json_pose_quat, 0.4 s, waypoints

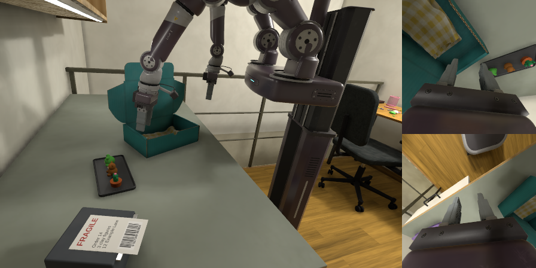R 295 -204 149, 7 0 -100, 6 100 0, 40. L 536 168 113, 14 0 -99, 11 99 1, 51. Base. Camera 347 888 413, -3 -92 -40, -100 -1 9
{"right": {"position": [0.295, -0.204, 0.149], "rotation": [0.033, 0.029, 0.999, 0.001], "gripper": 0.040}, "left": {"position": [0.536, 0.168, 0.113], "rotation": [0.070, 0.054, 0.996, 0.004], "gripper": 0.051}, "base": [0.000, 0.000, 0.000]}

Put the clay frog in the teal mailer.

{"left": {"position": [0.601, 0.248, 0.087], "rotation": [0.124, -0.206, 0.970, 0.035], "gripper": 0.056}}
